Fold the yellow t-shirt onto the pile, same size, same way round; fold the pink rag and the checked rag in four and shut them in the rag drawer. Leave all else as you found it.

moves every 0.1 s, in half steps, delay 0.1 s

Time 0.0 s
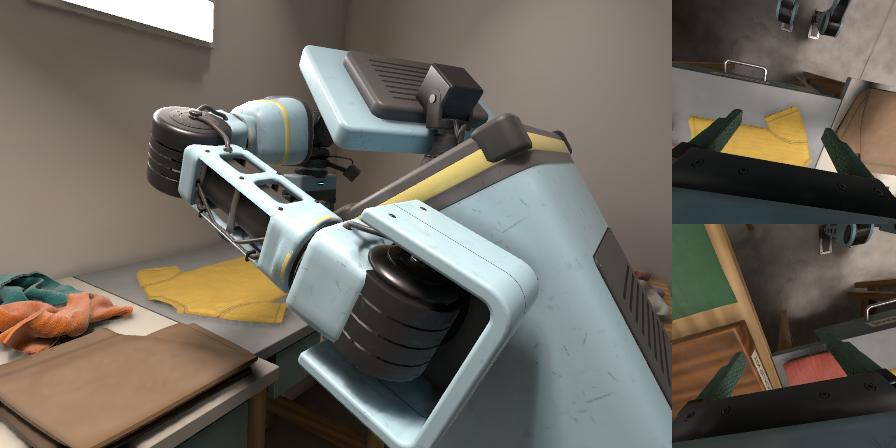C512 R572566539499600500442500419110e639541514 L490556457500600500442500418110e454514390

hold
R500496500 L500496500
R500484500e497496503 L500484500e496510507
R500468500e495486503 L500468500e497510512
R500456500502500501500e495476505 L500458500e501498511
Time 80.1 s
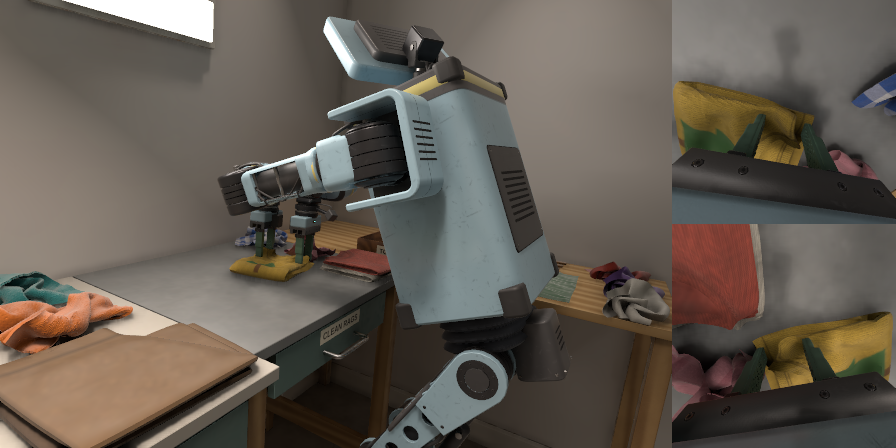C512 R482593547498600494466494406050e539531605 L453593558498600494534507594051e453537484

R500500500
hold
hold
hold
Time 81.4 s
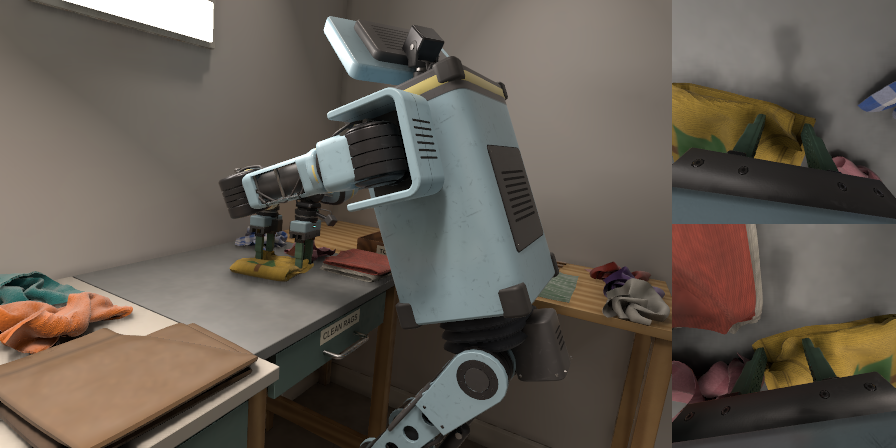C512 R482596547498600494466494406050e539532604 L453596558498600494534507594051e453539484

L501506498
R500506500
L500508500
hold
R500508500
R500508500498500499500
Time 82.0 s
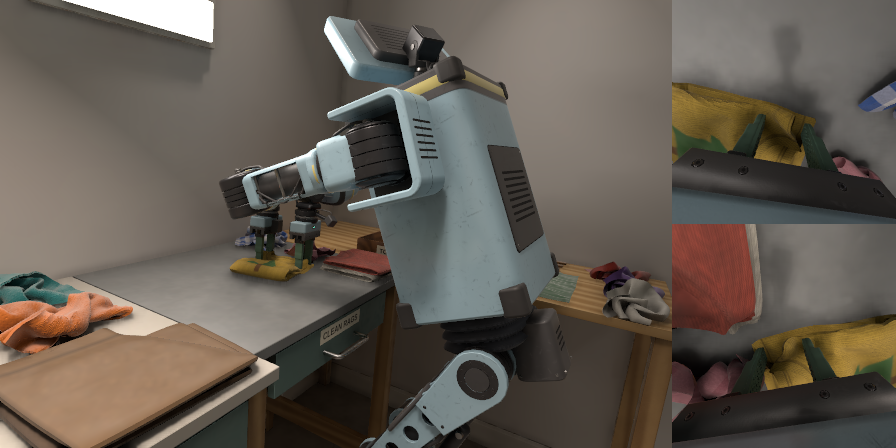C512 R482597547498600494466494406050e539532604 L453597558497600494534506594051e453539484

hold
hold
R500508500500500500494 L499508498498500499494
hold
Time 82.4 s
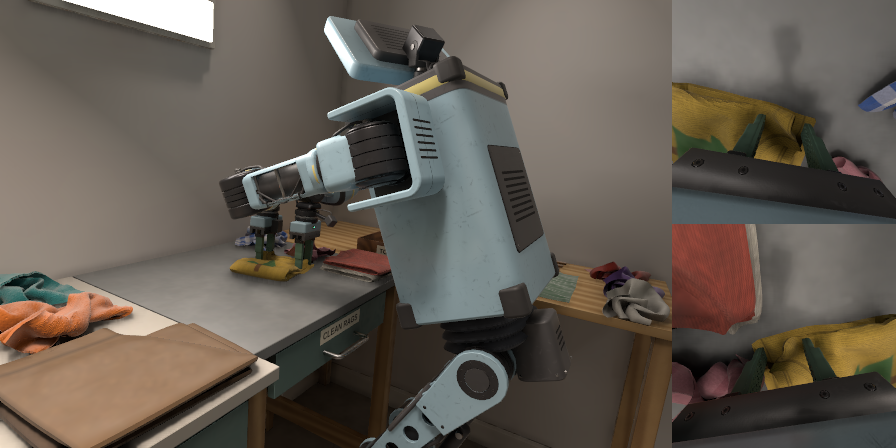C512 R482597547497600494466493406050e539532604 L453597558497600494534506594051e453539484

R500506500500500500494 L500506500500500500494
L500506500
R502506501499500498494 L500506500498500499494
hold
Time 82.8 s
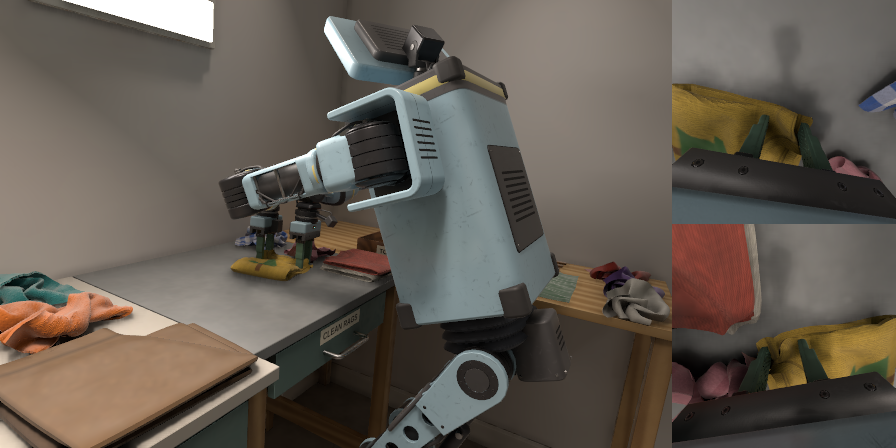C512 R482597547497600494466493406033e539532604 L453597558497600494534506594036e453539484

R501508502501500498494 L500508500500500500494
hold
R501506502500500500494 L498506499500500500494
hold
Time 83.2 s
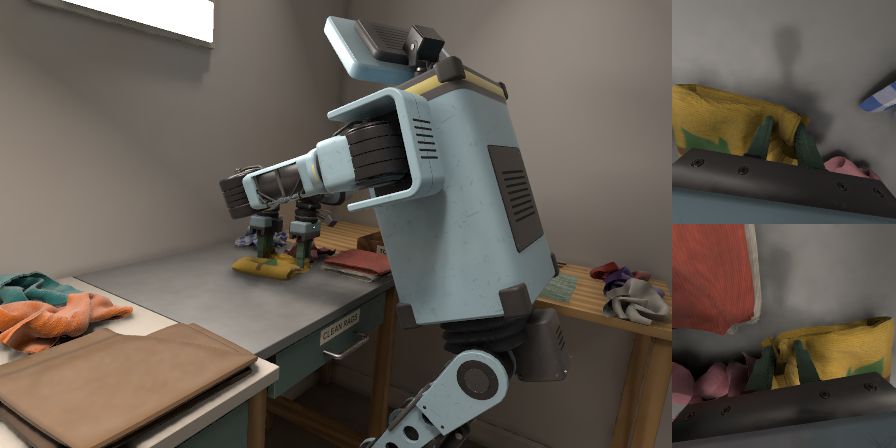C512 R482597547497600493466493406022e539532604 L453596558497600494534507594025e453539484

R501508502501500498494 L500508500500500500494
hold
R499508502501500498494 L500508500500500500494
hold
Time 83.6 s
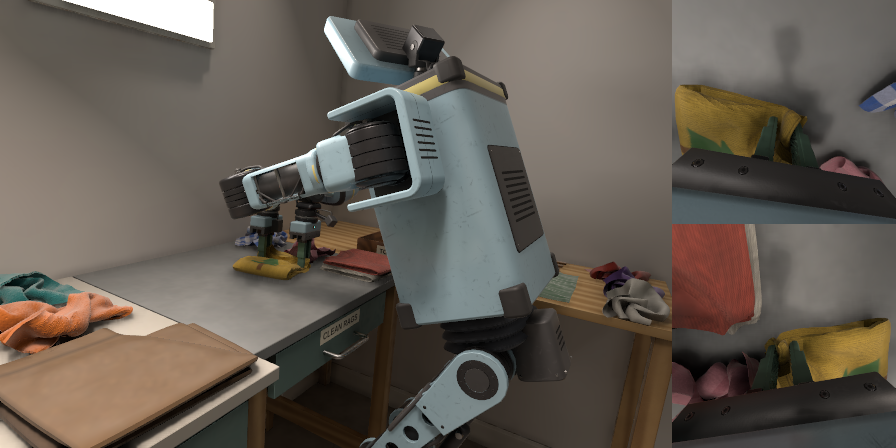C512 R482597547497600493466493406014e539532604 L453596558497600494534507594015e453539484

R501508502501500498496 L499508502500500500495
hold
R501508502501500498496 L498508499501500498496
hold
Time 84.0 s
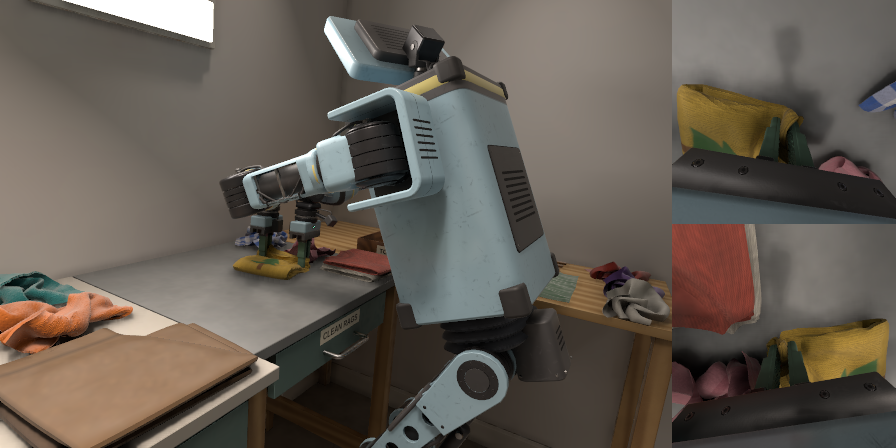C512 R482596547497600493466493406010e539532604 L453596558497600494534507594010e453539485

L498508499500500500497
hold
R503508503501502498497 L500506500500500500497
hold
R501508502502500499497 L498508499
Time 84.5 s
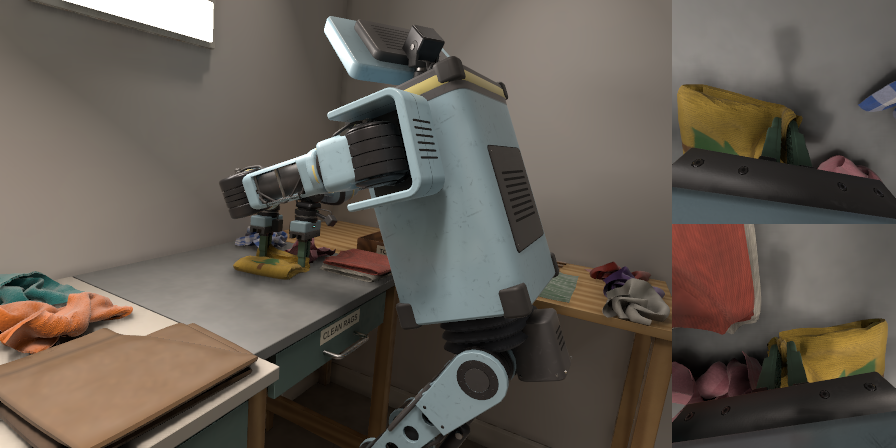C512 R482596547497600493466492406010e539532604 L453596558497600494534507594009e453539484

hold
R501508502501500498500
hold
hold
